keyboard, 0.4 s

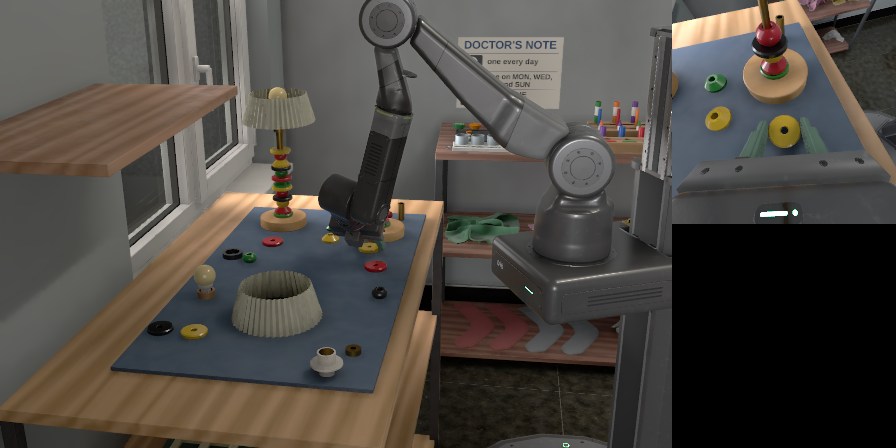R 58 672 1717, 26 71 66, 93 0 -37, 46. Base. Camera 699, -1 34 94, 100 2 0

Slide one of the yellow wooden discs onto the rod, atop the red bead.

> r66 w8 e3 x6
